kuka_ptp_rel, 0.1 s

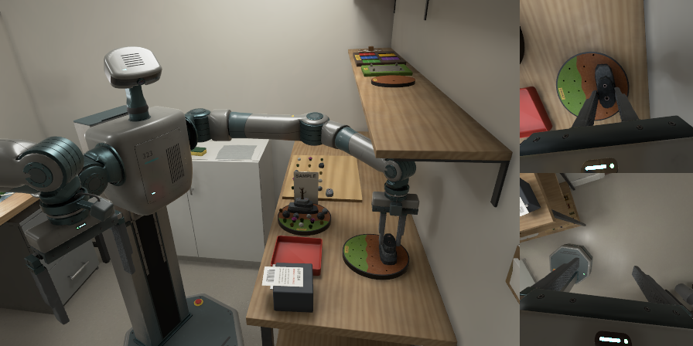R joints -8 120 19 118 -60 84 -146, 433 -444 321, 0 0 -100, 0 -100 0, 128. L joints 89 26 -99 51 96 -82 134, 791 293 72, 0 0 -100, 94 34 0, 40. Torso joints 718. Base. Camera 975 -660 780, -52 73 -44, 83 55 -6

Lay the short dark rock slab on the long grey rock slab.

L: PTP_REL {A1 -0.16, A2 -0.05, A3 0.02, A4 -0.10, A5 -0.06, A6 0.12, A7 -0.04}
L: GRIP(34.4)
